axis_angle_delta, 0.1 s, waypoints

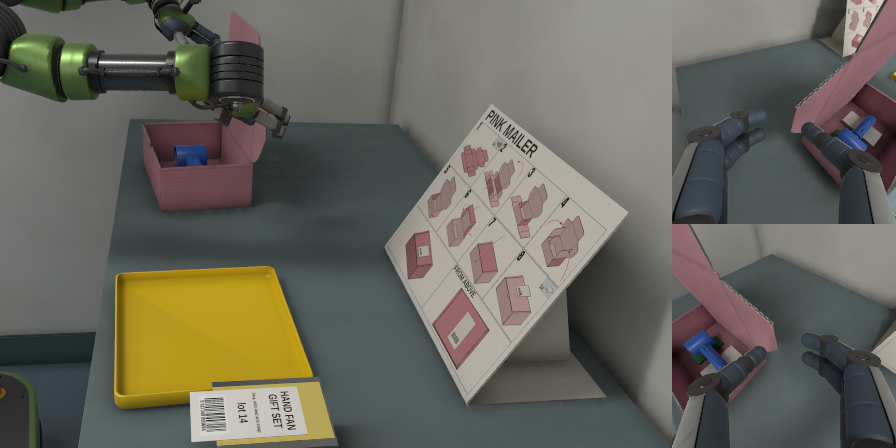R 647 -217 196, 61 54 -58, 67 -75 0, 38, tips 0 -28 146, 12 27 147, -12 27 147. L 655 212 195, 61 -55 -57, -67 -74 0, 38, tips 0 28 145, 12 -27 146, -12 -27 146. Base. Camera 312 -1374 584, 35 84 -43, 93 -35 9

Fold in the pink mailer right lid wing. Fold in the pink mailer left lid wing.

right position: 0.5 0.6 0.0; rotation: -0.50 -0.67 0.55 0.9; gripper: 3.8; thumb: 0.0 0.2 0.0; index: 0.0 0.0 0.0; middle: 0.0 0.0 0.0
left position: -0.1 0.1 0.0; gripper: 3.8; thumb: 0.0 0.1 0.0; index: 0.0 0.1 -0.1; middle: 0.0 0.0 0.0
base: 0.0 0.0 0.0
